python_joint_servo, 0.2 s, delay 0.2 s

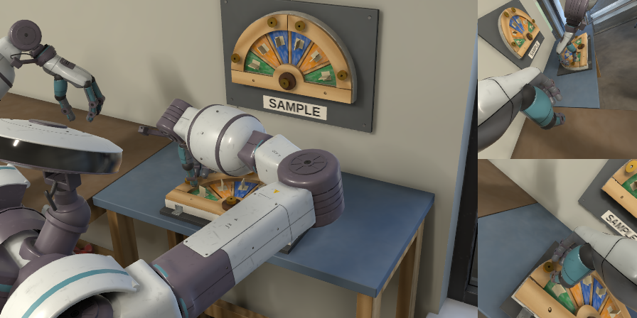R joints 135 1 -92 97 63 -71 70, 651 343 909, 2 2 -100, 83 55 2, 23, tips 22 36 153, 33 79 154, 9 79 154. L joints 150 106 -82 105 113 -90 -32, 471 634 1050, 1 1 -100, -79 61 0, 32, tips 22 -32 154, 34 -84 155, 9 -84 155. Torso joints 267. Camera -110 -924 1755, 51 72 -48, 80 -60 -5
right.servo_j([2.359, 0.016, -1.597, 1.701, 1.094, -1.247, 1.213])
right.gripper.move(0.023)
right.move_thumb(0.022, 0.036, 0.153)
right.move_index(0.033, 0.079, 0.154)
right.move_middle(0.009, 0.079, 0.154)
left.servo_j([2.622, 1.843, -1.429, 1.833, 1.979, -1.574, -0.562])
left.gripper.move(0.032)
left.move_thumb(0.022, -0.032, 0.154)
left.move_index(0.034, -0.084, 0.155)
left.move_middle(0.009, -0.084, 0.155)
torso.move(0.267)

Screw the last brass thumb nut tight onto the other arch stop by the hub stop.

right.servo_j([2.360, -0.039, -1.592, 1.713, 1.077, -1.283, 1.273])
right.gripper.move(0.025)
right.move_index(0.033, 0.081, 0.155)
right.move_middle(0.009, 0.081, 0.155)
left.servo_j([2.621, 1.843, -1.432, 1.833, 1.979, -1.572, -0.562])
torso.move(0.268)
